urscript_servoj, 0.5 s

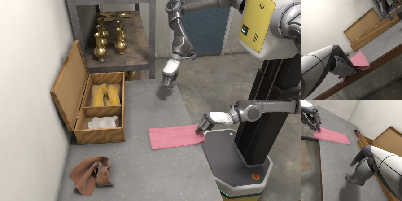R joints 61 48 -98 125 12 -48 73, 489 -21 82, 4 6 -100, 67 74 7, 21, tips 14 25 134, 16 77 135, 7 47 80, -11 43 72. L joints -36 7 -17 123 -24 -18 25, 402 256 22, 56 0 -83, -83 0 -56, 0, tips 17 -43 135, 18 -59 137, 7 -47 72, -11 -44 63. Torso joints 788. Base. Camera 710 924 742, -9 -78 -61, -99 12 0
servoj([1.0577, 0.8382, -1.7126, 2.1817, 0.2034, -0.8349, 1.2689]) # right
rq_move(204) # right
set_thumb([0.014, 0.025, 0.134]) # right
set_index([0.016, 0.077, 0.135]) # right
set_middle([0.007, 0.047, 0.080]) # right
set_ring([-0.011, 0.043, 0.072]) # right
servoj([-0.6280, 0.1161, -0.2913, 2.1497, -0.4206, -0.3145, 0.4314]) # left
rq_move(255) # left
set_thumb([0.017, -0.043, 0.135]) # left
set_index([0.018, -0.059, 0.137]) # left
set_middle([0.007, -0.047, 0.072]) # left
set_ring([-0.011, -0.044, 0.063]) # left
set_torso([0.788])
set_base([0.000, 0.000, 0.0000])

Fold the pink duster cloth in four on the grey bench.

rq_move(203) # right
set_thumb([0.015, 0.025, 0.134]) # right
set_ring([-0.011, 0.044, 0.072]) # right
servoj([-0.7168, 0.1709, -0.3405, 2.2992, -0.4468, -0.4186, 0.4541]) # left
set_thumb([0.020, -0.069, 0.125]) # left
set_index([0.022, -0.031, 0.125]) # left
set_middle([0.007, -0.048, 0.068]) # left
set_ring([-0.011, -0.046, 0.061]) # left
set_base([0.000, 0.000, -0.0002])
